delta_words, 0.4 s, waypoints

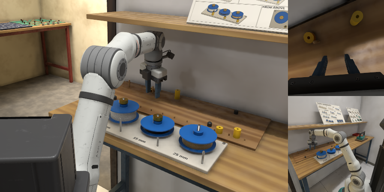R 49 403 1018, 3 98 18, 66 11 -74, 45. Base. Camera 438, 1 38 92, 100 -3 0

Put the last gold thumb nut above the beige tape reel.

R right 3 up 7 away 67 tipaway 2 ccw 28 tipright 6 B500500500
